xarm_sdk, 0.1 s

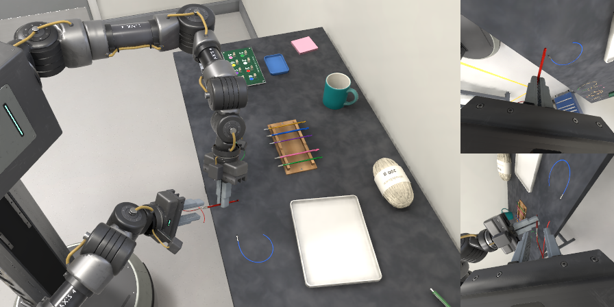R 512 163 152, 35 74 -57, -4 -60 -80, 28. L 545 239 102, 14 -49 -86, 93 -22 28, 3. Camera 857 -299 1081, -29 55 -78, 90 44 -3
right.set_servo_cartesian([511.7, 163.5, 151.6, -125.6, -10.3, -17.9])
right.set_gripper_position(215)
left.set_servo_cartesian([544.6, 239.3, 102.1, 162.1, 25.2, 68.9])
left.set_gripper_position(26)

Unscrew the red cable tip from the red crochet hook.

right.set_servo_cartesian([512.3, 164.3, 150.9, -125.4, -9.8, -18.5])
left.set_servo_cartesian([544.6, 239.3, 102.5, 162.1, 25.2, 68.8])
left.set_gripper_position(1)
